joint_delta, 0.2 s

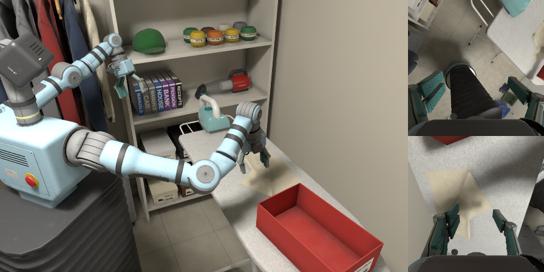R joints 35 69 80 62 -109 126, 375 -562 981, 21 -6 -98, -66 73 -19, 70. L joints 101 -13 13 25 -113 15, 520 17 1100, -8 -34 -94, -12 -93 35, 120. Torso joints 293. Camera -481 -766 1624, 78 36 -52, 40 -92 -3

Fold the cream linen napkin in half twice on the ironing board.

R479498503516513522487 L500500499500500500500
